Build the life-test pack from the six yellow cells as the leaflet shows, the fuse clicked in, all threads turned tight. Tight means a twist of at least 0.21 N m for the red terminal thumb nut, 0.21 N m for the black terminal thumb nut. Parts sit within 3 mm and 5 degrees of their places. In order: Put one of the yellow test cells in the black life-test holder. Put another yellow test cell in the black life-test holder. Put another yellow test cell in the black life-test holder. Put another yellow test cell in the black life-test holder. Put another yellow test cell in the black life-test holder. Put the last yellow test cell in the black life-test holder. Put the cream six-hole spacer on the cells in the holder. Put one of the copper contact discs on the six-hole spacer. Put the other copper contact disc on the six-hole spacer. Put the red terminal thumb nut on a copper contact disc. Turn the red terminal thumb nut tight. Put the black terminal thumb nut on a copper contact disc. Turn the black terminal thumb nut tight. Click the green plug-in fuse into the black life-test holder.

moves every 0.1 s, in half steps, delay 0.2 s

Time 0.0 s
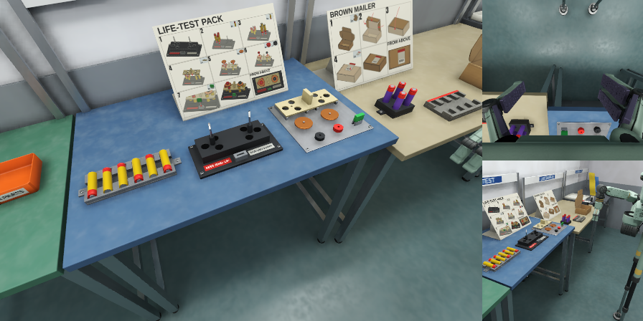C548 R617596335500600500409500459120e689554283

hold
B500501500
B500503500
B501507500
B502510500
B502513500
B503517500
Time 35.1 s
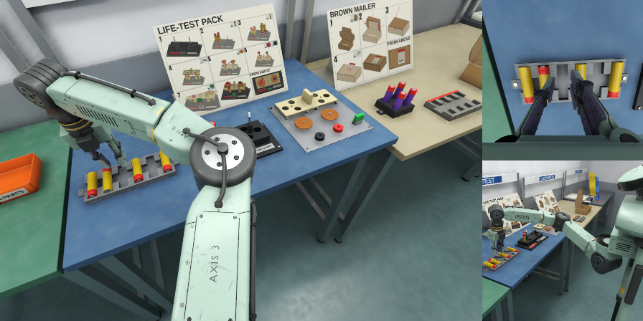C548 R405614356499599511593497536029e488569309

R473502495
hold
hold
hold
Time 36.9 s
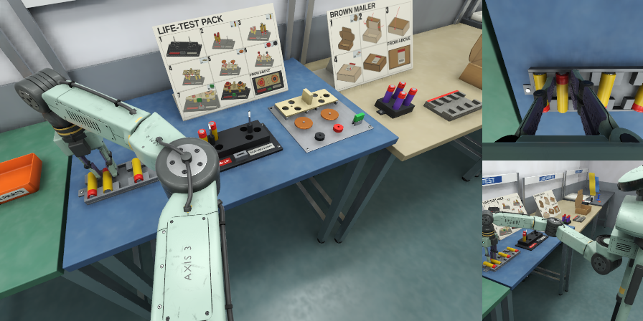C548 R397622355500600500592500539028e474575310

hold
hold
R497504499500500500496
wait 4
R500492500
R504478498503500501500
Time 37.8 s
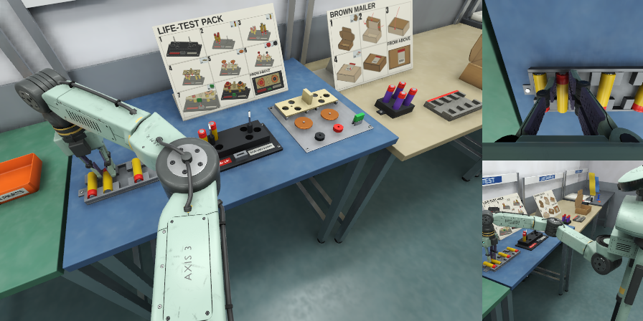C548 R397622355500600500592500539022e474575310

R514462497508500503500e526476498
R525458497513502505500e546472498
R539460494521504505500e571470494
R549466491528506506500
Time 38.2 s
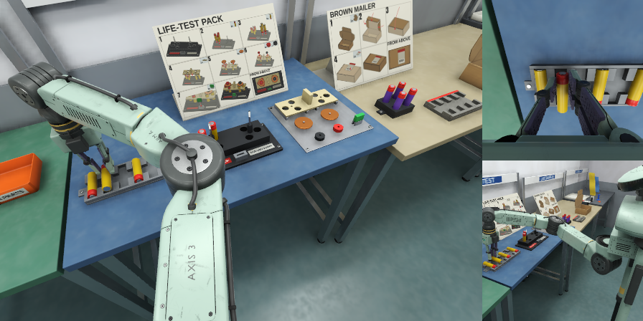C548 R399617355499600505592499539022e476573310

R558468491532506506500
R564468489533506508500
R565472488533506508500
R562474490533506508500
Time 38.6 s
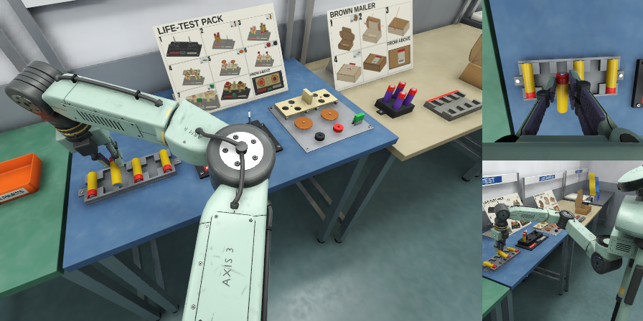C548 R410609353494596527594496534022e494567308

R563476491535506507500e585484465
R564478495535506507500e581484460
R567484500535506507500
R567488505535508507500
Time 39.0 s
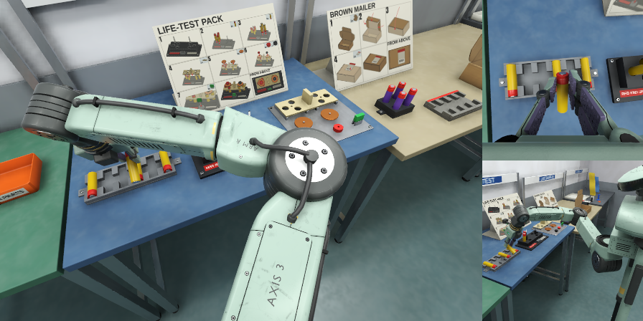C548 R422604351491587549595494529022e515564301

R569494508536508509500
R568496511536506509500
R570498515535506507500
R570498515535506507500
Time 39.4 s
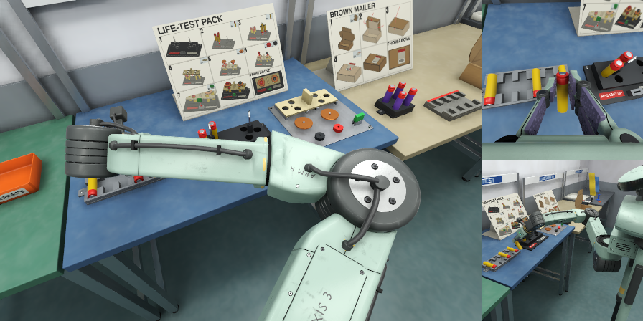C548 R438601352489567573597493522022e532565292

R567498518536506509500
R565496524536506509500
R562494530535506507500
R562494534536508509500
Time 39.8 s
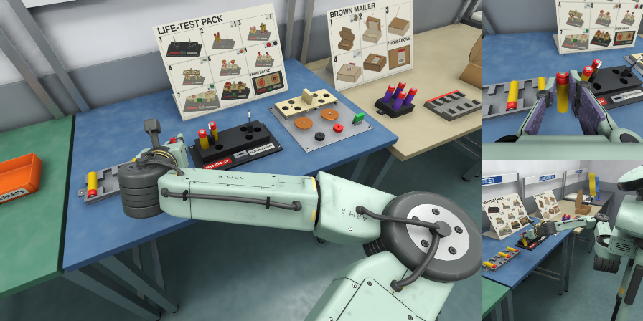C548 R453601356488545589599494516022e547573281

R561494537536508509500
R559494538538506508500
R553500534533504508500
R543508528528504506500
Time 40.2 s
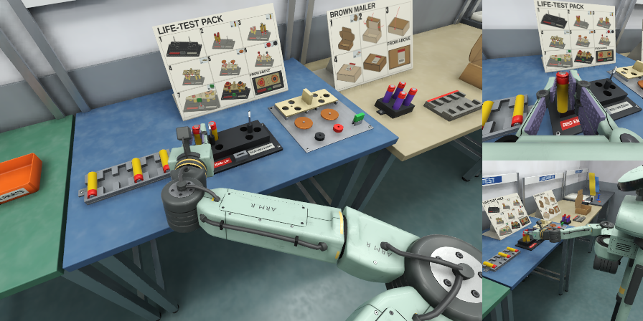C548 R466599363491520598600497509022e555585272

R530514521520504504500
R520516513513504503500
R509510505
R503504501
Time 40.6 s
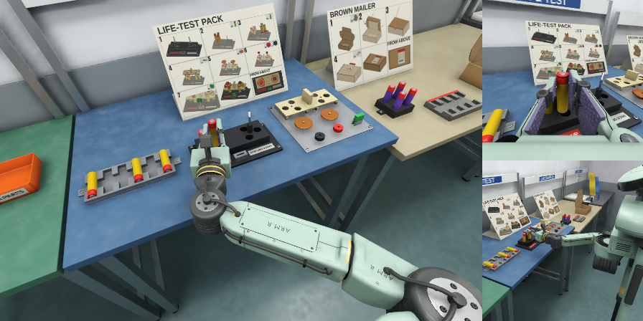C548 R474601369494502600600500506021e559599266

hold
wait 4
R502504499502500499500
R501510497
R501518497502500499500
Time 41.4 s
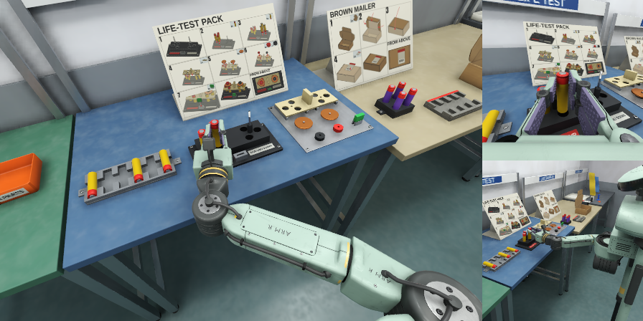C548 R475602369494501600600500506021e559601265

R500522500
R500524500
R500526500
R500522500
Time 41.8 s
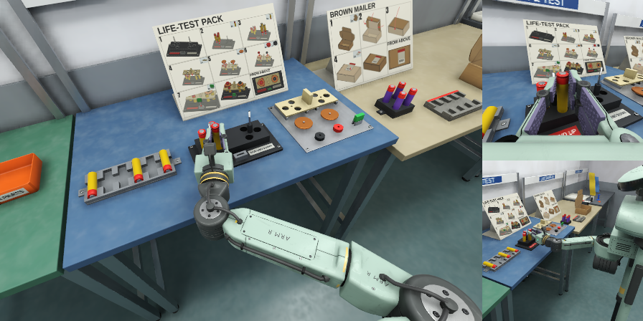C548 R475605369494499600600500506022e558604264

R500518500
R500510500
hold
hold
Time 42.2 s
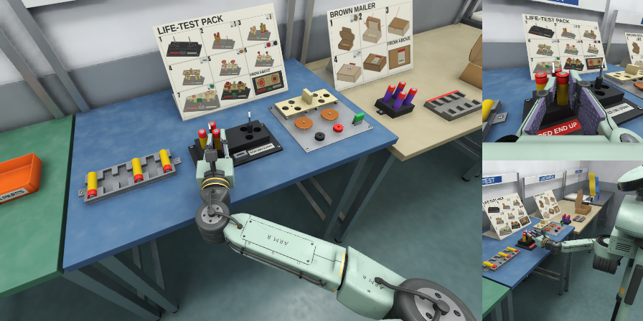C548 R475610369494499600600500506021e558607264

hold
R500498500500500500510
R500498500502500499507
hold
R500502500
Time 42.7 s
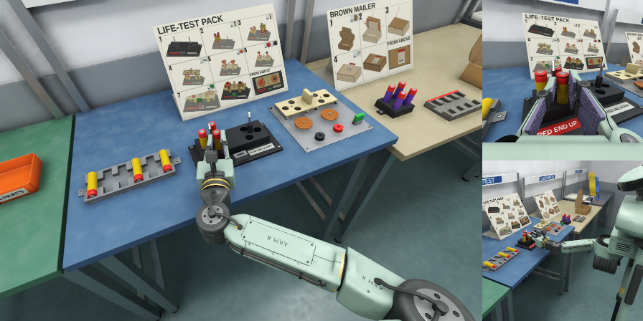C548 R475611369494500600600500506022e558607264

hold
hold
hold
R499494489498500501500
R497490477496498502500
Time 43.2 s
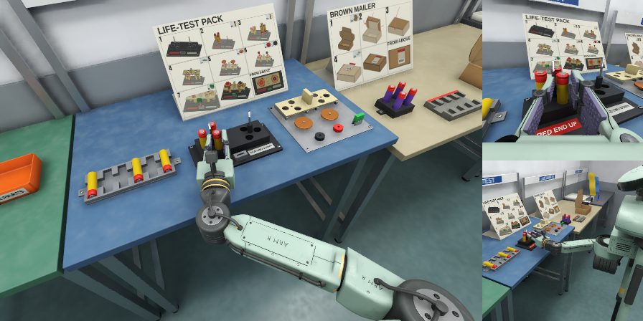C548 R475611369494499600600499506029e558608264

R487490469493498499500
R473492469487498495500
R457498472477496494500
R447504475470496493500
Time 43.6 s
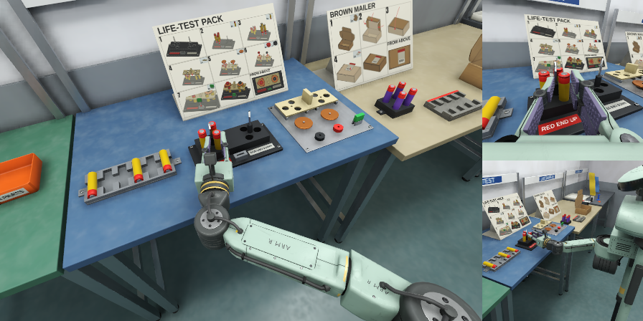C548 R475609366494501600600500506029e559605263

R441506484467494492500
R439508494467494492500
R438508506465494493500
R441508516464494491500
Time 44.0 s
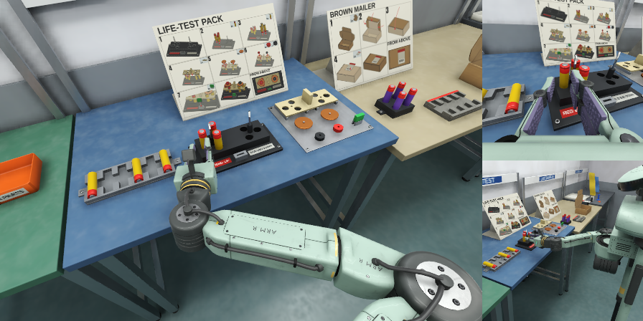C548 R464610360491522597599496511029e555594272

R440506523464494491500
R441506529465494493500
R443506533465494493500
R444506532464494491500
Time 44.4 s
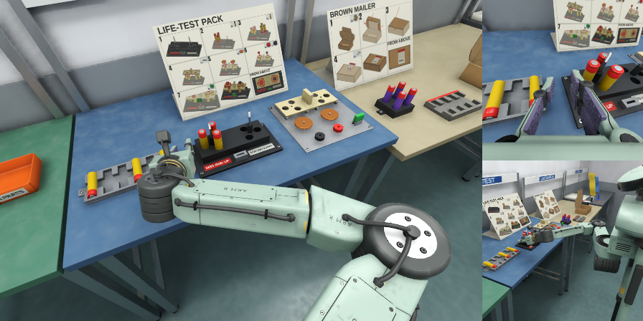C548 R451611362489546588598493516029e545583285

R449504527464494491500
R453504523465492493500
R466504517465492493500
R478504511465494493500
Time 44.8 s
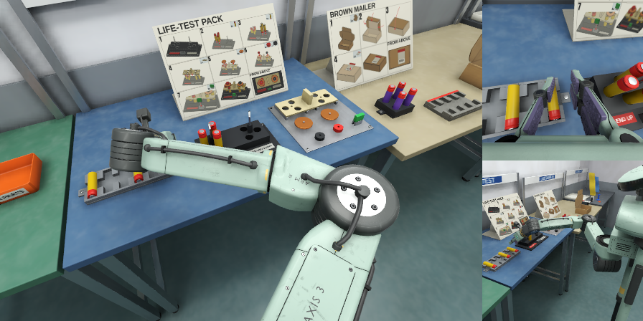C548 R440613369489566574597492521029e531575295

R490502503465494493500
R497500499465494493500e460488518
R501500497467494492500
R501500497467494492500
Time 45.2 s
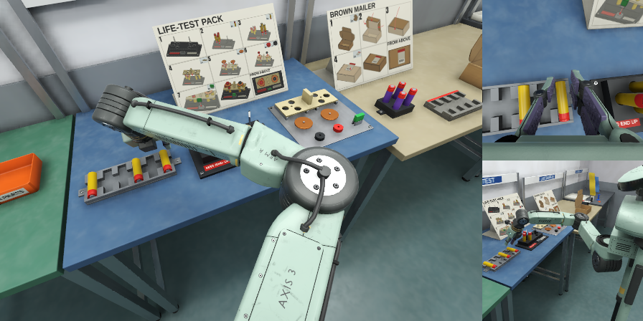C548 R434614372490584554596493528029e520573301

R501502497467494492500
R501502497466494490500
R499500498467494492500e442494518
R499500498470496493500
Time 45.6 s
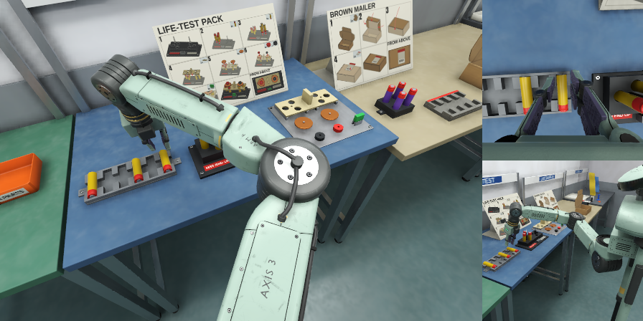C548 R434614371494596527594496535029e511571305

R501500497475496494500
R501500497482496495500
R502500499489498496500
R500500500
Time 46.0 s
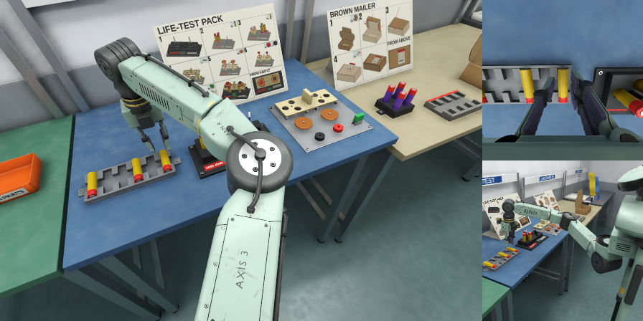C548 R434614371498600505592500539029e500571308

hold
hold
hold
hold
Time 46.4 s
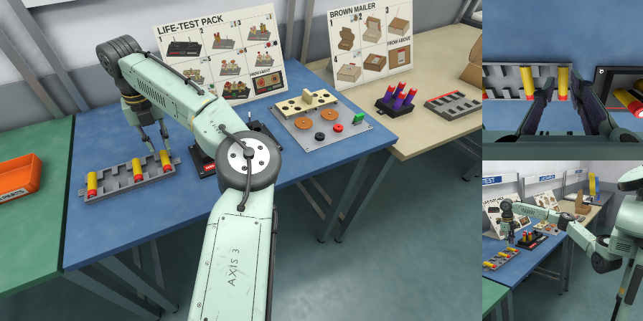C548 R434614370500600500592500540029e497571308

hold
R498512501
R499524503
R500534504502500499500
R502532504e505510502
R500528500e506506499
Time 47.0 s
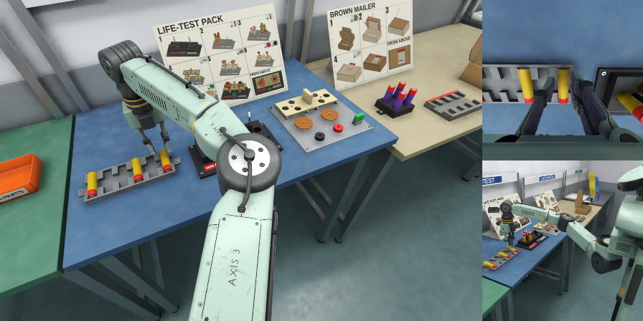C548 R433616371500600500592500540029e497573309

R500520500
R500512500
R501506502500500500490
hold
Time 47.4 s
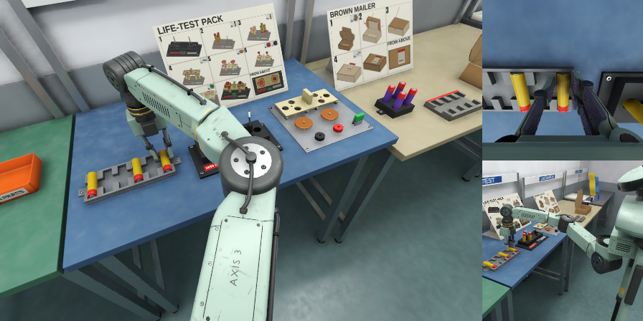C548 R433622371500600501592500540029e498574309

hold
hold
R500506500
hold
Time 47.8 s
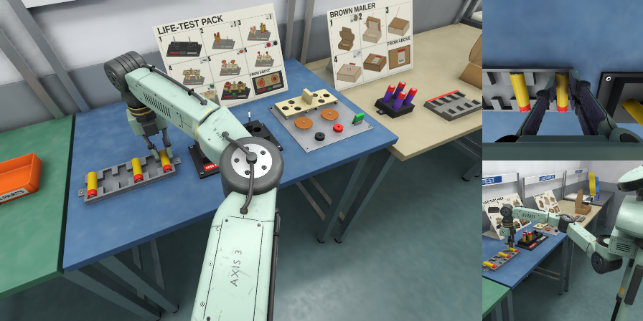C548 R434622371500600501592500540022e498575309

R500506500500500500496
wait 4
R500492500
R500478500503500501500
R503466501508500503500
R505460502514500506500
R506464504521500510500
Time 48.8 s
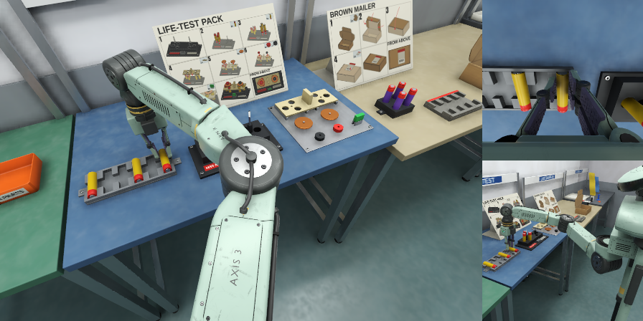C548 R433620371500600501592500540022e498574309

R507470505526500512500e557484481
R509474505529500514500e565494479
R509478505532500515500e568502475
R510480506535500516500
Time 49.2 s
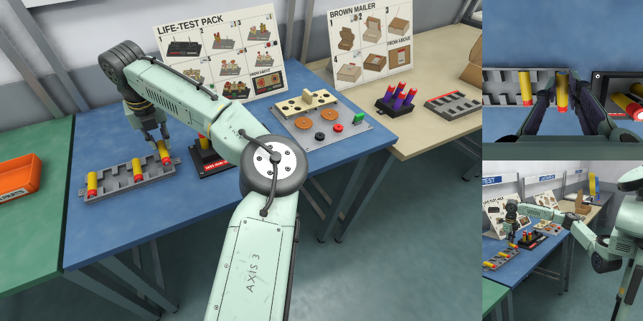C548 R435613372495599514592499540022e507571306

R510480506534500514500
R509478505532500515500
R509478505533500517500
R512478505535500516500
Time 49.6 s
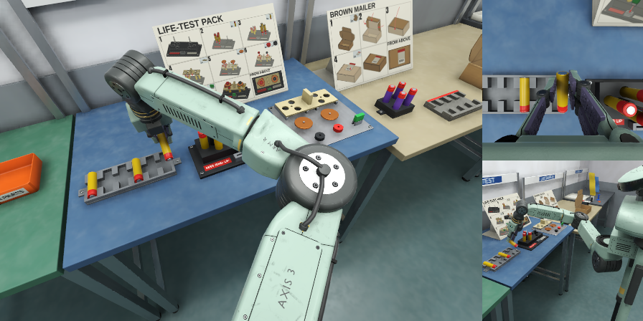C548 R437608373483590540592499540022e521572300

R512478505534500514500e548520472
R510478506534500514500e548520470
R509478505534500514500
R511478504535500516500
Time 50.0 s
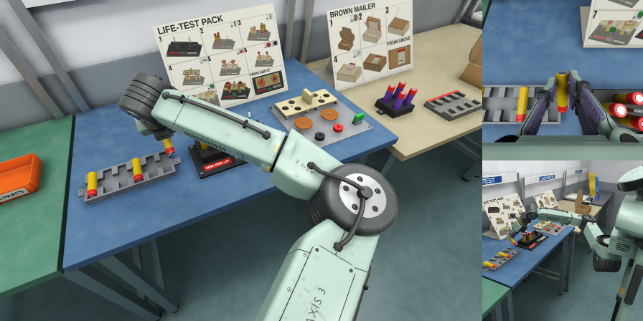C548 R439604374475577559592500539022e533576294

R512478505535500516500
R510478506534498514500
R509478505534498514500
R510478502535500516500
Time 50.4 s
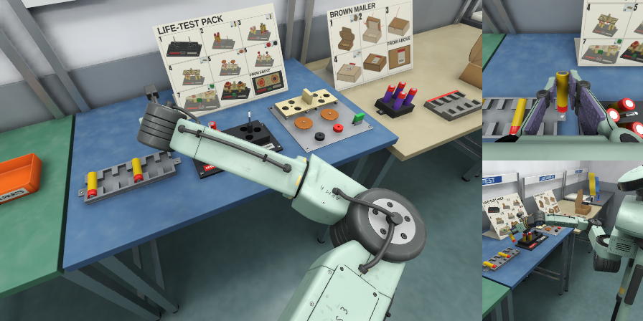C548 R441599375467556576592500539022e541583288

R511478504535500516500
R512476505534500514500
R514476506534500514500
R528478506529498514500
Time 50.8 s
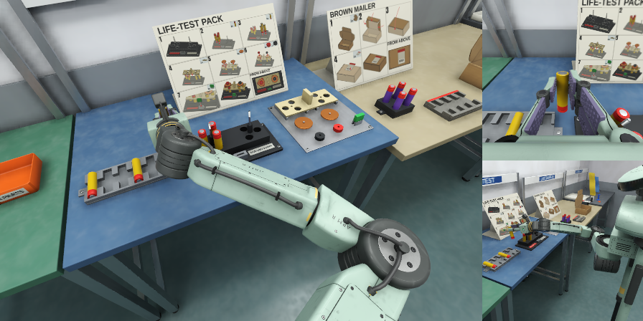C548 R443594376462530587592500540022e546597283

R543482510523494511500
R564484517514492506500
R582488522508488503500
R595488525504486503500
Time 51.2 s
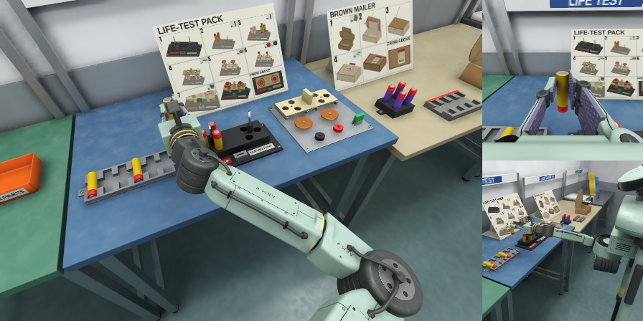C548 R449588378458504591591500542022e549612276

R605488527501486502500
R602488526500486500500
R605486527500484500500
R600486526500484500500
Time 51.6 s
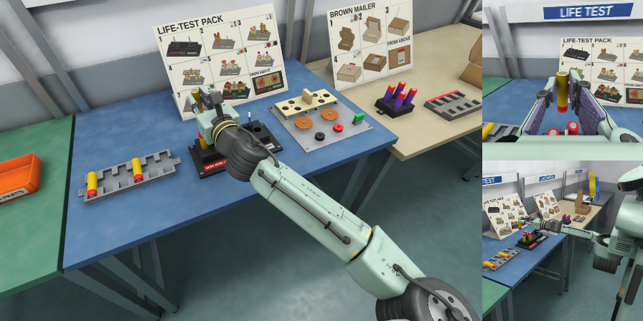C548 R466586382451500587587500549022e559602264

R590488525500482500500
R569490517500478500500
R548494512500476500500
R525502506500474500500e479462526
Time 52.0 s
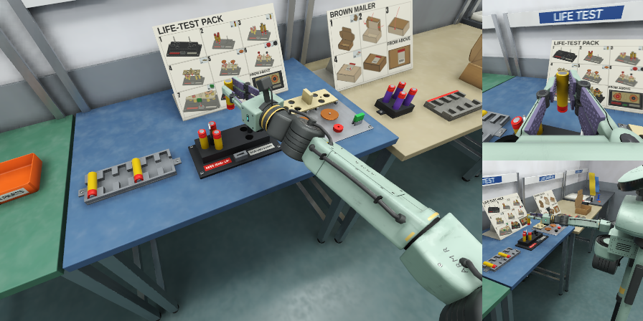C548 R490584388439500579579500561021e563578257

R510512502500472500500e478480533
R502528499502476499500e485506532
R497544499500484500500e492522524
R497558499500492500500e498534519
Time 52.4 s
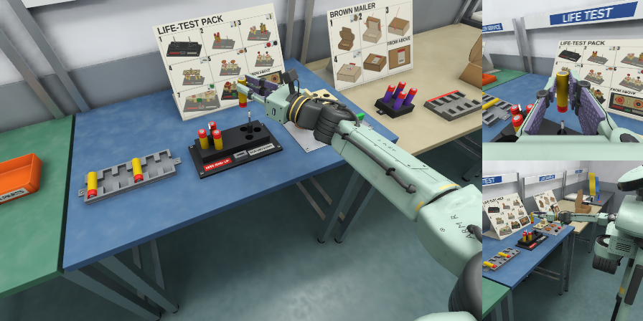C548 R497584390427500568568500573021e559568262

R497562499
R500558500
R502544499500500500500
R500524500
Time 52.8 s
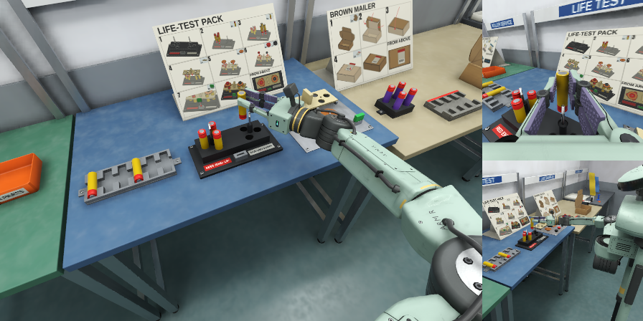C548 R497596390420500560560500580021e558575266

R500508500
hold
hold
hold
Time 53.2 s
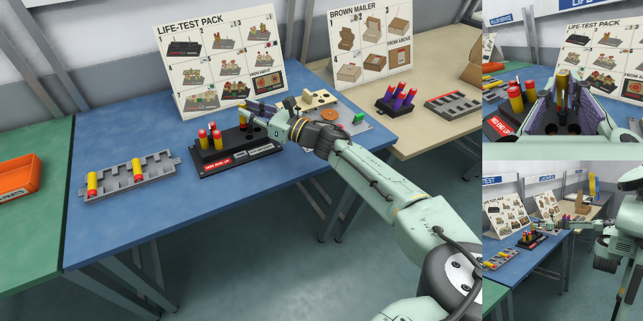C548 R497602390420500560560500580021e558579266

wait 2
R500504500
R501510502501500502500
R501518502
R500522500
R500526500
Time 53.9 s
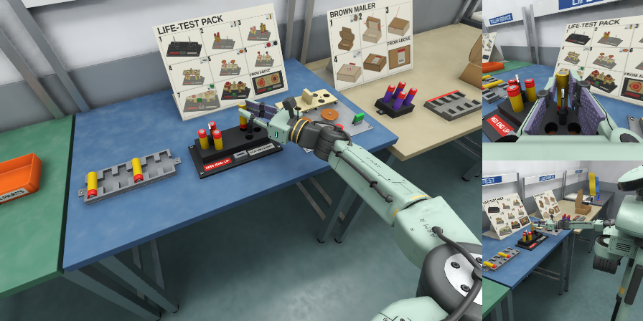C548 R497603390420500560560500580021e558580266

R500528500e497512508
R500528500
R500520500
R500510500
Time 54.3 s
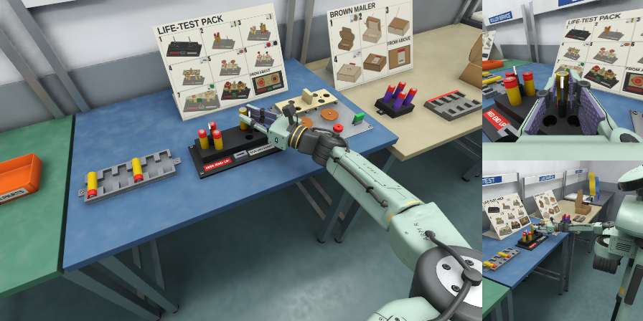C548 R497608390420499560560500580021e558584267

hold
hold
R500500500500500500510
R500500500500500500507
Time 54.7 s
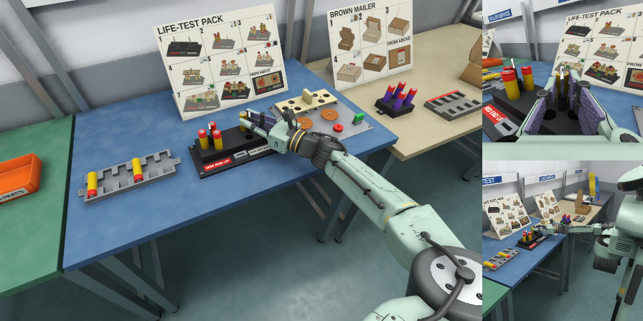C548 R497611390420499560560500580021e558585267

hold
hold
hold
hold
